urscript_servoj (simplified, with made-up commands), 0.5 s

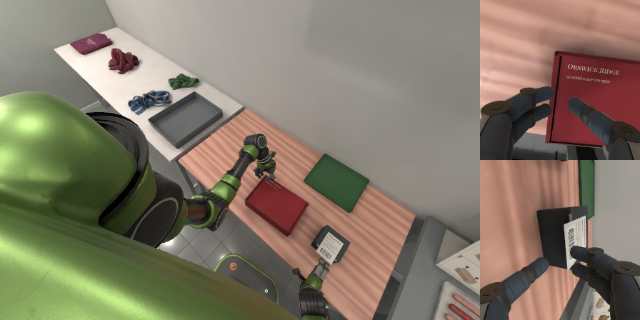R joints -23 -38 103 -17 -47 43, 326 -214 87, 87 -15 -47, 46 -8 88, 26, tips 0 -22 145, 12 21 147, -12 21 147. L joints 4 13 79 40 -97 85, 541 182 150, 0 0 -100, -8 -100 0, 17, tips 0 18 145, 12 -16 146, -12 -17 146. Torso joints 812. Base. Camera 91 37 1005, 46 30 -84, 54 -84 0
right: servoj([-0.4077, -0.6665, 1.7915, -0.2881, -0.8165, 0.7503])
right: rq_move(203)
right: set_thumb([0.000, -0.022, 0.145])
right: set_index([0.012, 0.021, 0.147])
right: set_middle([-0.012, 0.021, 0.147])
left: servoj([0.0692, 0.2345, 1.3767, 0.6971, -1.6972, 1.4871])
left: rq_move(220)
left: set_thumb([0.000, 0.018, 0.145])
left: set_index([0.012, -0.016, 0.146])
left: set_middle([-0.012, -0.017, 0.146])
set_torso([0.812])
set_base([0.000, 0.000, 0.0000])

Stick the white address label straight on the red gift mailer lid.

right: servoj([-0.2012, -0.5528, 1.7208, -0.1911, -0.8130, 0.4866])
right: rq_move(227)
right: set_thumb([0.000, -0.015, 0.146])
right: set_index([0.012, 0.014, 0.147])
right: set_middle([-0.012, 0.014, 0.147])
left: servoj([0.0690, 0.2329, 1.3800, 0.6972, -1.6982, 1.4881])
left: rq_move(219)
left: set_index([0.012, -0.017, 0.146])
set_base([0.000, 0.000, 0.0002])
